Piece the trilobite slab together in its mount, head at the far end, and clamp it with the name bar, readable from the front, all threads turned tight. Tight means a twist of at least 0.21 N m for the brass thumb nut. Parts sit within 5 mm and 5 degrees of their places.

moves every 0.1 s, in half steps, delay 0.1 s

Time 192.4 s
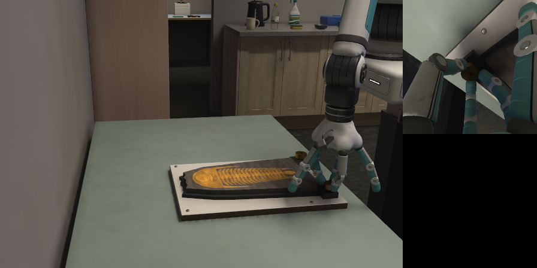C521 R574611471500600500495500600025t500480646i596469643m516514647r490518646l410471645e601460514

R502498502498482500500m500501500
R500500502500458502500t500499500m500501500r499501500
R500500502500424502500t500499500m500502500r499501500
R502498500500402500500t500496500m502503500r497503500
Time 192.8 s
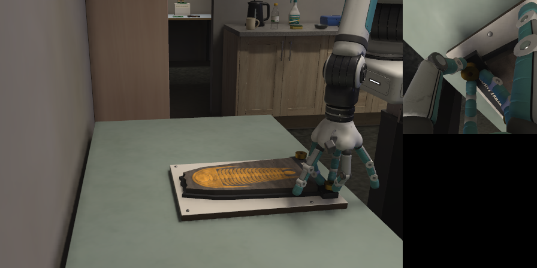C521 R574611471500600500463500593028t500478647i596469643m516516647r489519647l410471645e601460514

R502498502500396500500
R502498502500396500500t500504500i517494486m493498500r498498500l477492484
R502500502500394500500t500505500m493497499r499498500
R502500500500418500500t500505500r499499500
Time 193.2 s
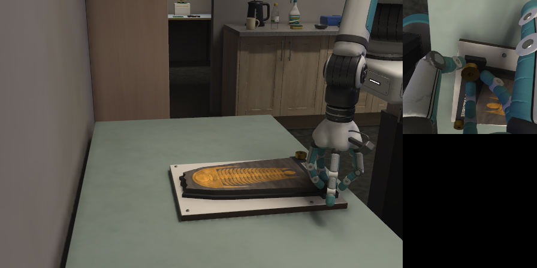C521 R574611471500600500408500540028t500479647i606465635m513517648r486519647l395465636e601460514

R502498502500462500500t500505500m498499499
R502498502t500510495i500500501m494490495r506492496l499500500
Rt500520487i497501503m489482488r512484490l505502505
R502498502500504500500t500528479i494502505m484475482r516478484
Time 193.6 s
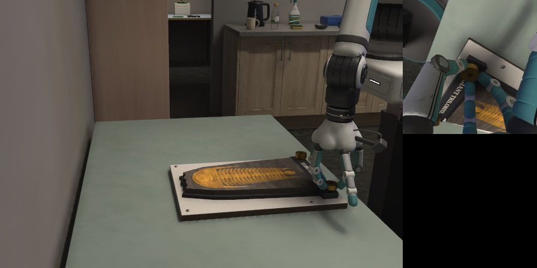C521 R574611471500600500403500524024t500482646i611464630m511517647r487518646l389463630e601460513

Rt500527481i494502505m485476482l508503506
R501496504500512500500i494502505r515480485l507502505
R501496504500528500500i494502505l506502504
R502496502500548500500i494502504m485477483l506502504
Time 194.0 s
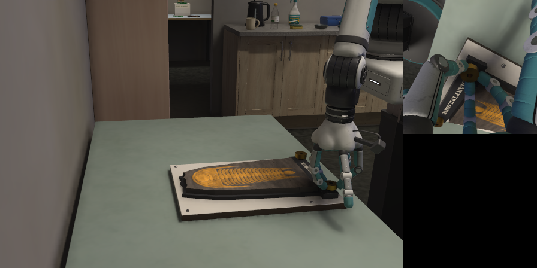C521 R574612471500600500406500535022t500482646i604466636m512515647r489517646l398467638e601460513

R502496502500566500500i494502504r513480486l506502504
R500496500498576500500t500522486i494502504m484483487r508483490l506502504
R500496500498580500500t500521486i494502504m481485487r504482491l507502504
R500496502500578500500t500524484i493502504m478484485r504479489
